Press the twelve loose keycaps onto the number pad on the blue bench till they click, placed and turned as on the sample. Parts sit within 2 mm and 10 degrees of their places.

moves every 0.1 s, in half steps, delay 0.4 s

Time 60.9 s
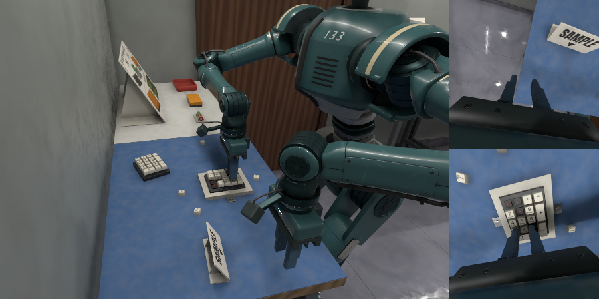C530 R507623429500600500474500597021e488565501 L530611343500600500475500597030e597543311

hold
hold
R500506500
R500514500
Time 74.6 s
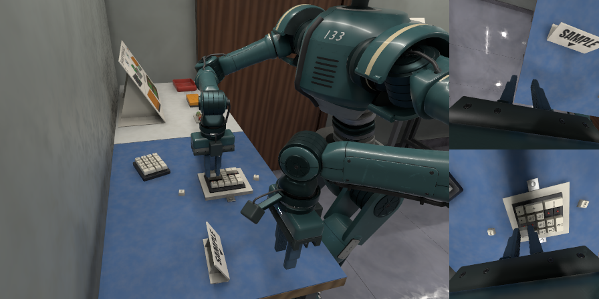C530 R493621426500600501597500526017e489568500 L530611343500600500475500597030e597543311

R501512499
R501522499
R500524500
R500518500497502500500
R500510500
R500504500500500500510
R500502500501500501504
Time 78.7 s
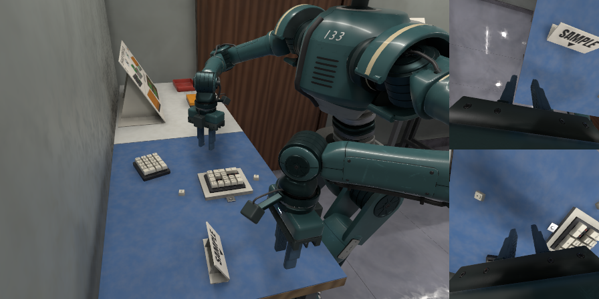C530 R486620468500600500579500439030e500566539 L530611343500600500475500597030e597543311

R495536532500538500500
R498526513500522500500
R499514501501510501500
hold
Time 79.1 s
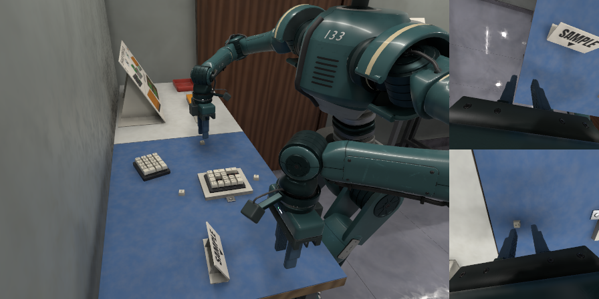C530 R483624490500600500538500408030e514559557 L530611343500600500475500597030e597543311

hold
hold
hold
hold
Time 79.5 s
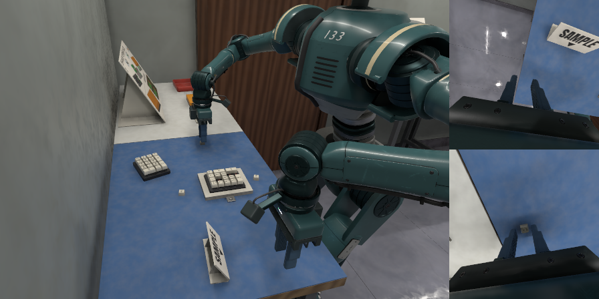C530 R482628493500600500523500403030e517560559 L530611343500600500475500597030e597543311

hold
R499510499500498500500
R496520498500496500500
R497522500
R499518501501498499494
R500512500
R500506500500500500500
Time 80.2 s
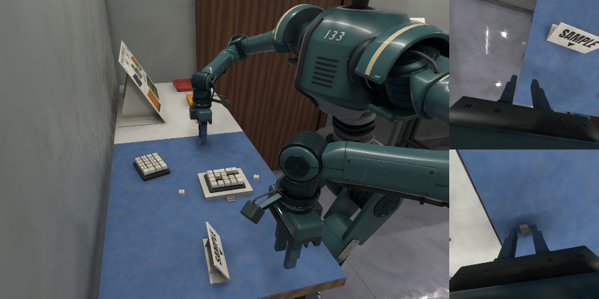C530 R482629493499600500524500403030e516560559 L530611343500600500475500597030e597543311

hold
R500500500500500500489
hold
hold
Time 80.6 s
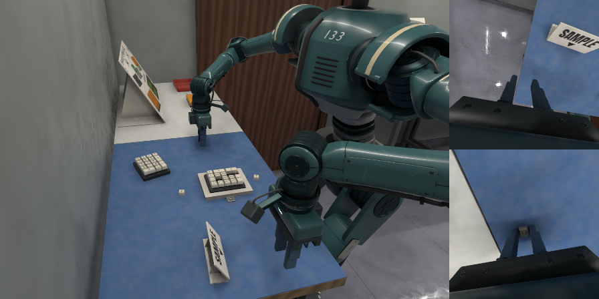C530 R481633493500600500526500403024e516562558 L530611343500600500475500597030e597543311

hold
R500498500500498500494
R502478496500482500500
R506456486500462500500
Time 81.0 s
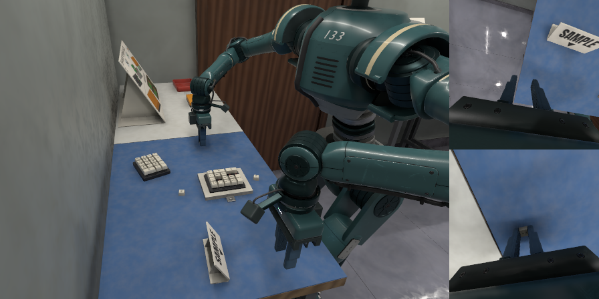C530 R481633493500600500526500403017e516562558 L530611343500600500475500597030e597543311

R523448454499444499500
R540452422499430499500
R550468401500426500500
R555486394500426500500
R558496392500424500500
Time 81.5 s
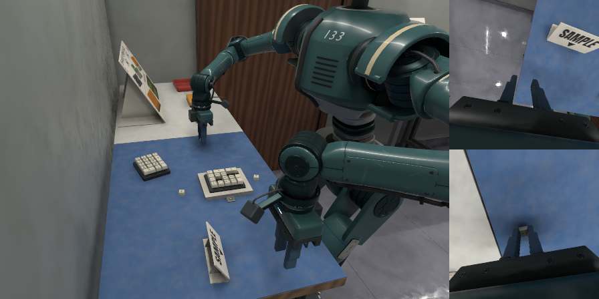C530 R482628491500600500539500408017e515560558 L530611343500600500475500597030e597543311

R558500389500424500500
R558500389499426499500e450524391
R556500393497428500500
R550500404497434500500
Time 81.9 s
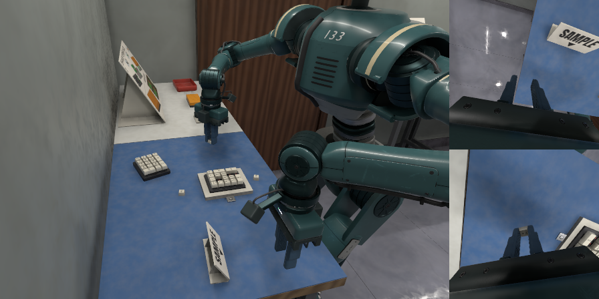C530 R492621472500600500581500441017e505566546 L530611343500600500475500597030e597543311

R543500419500446500500
R530498444500462500500
R517500468497478500500
R506500486497490500500
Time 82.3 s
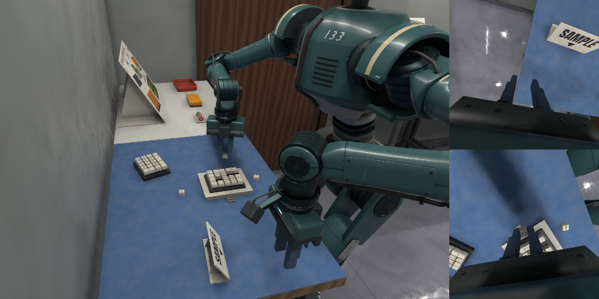C530 R504621448500600500600500494017e495572523 L530611343500600500475500597030e597543311

hold
hold
hold
hold
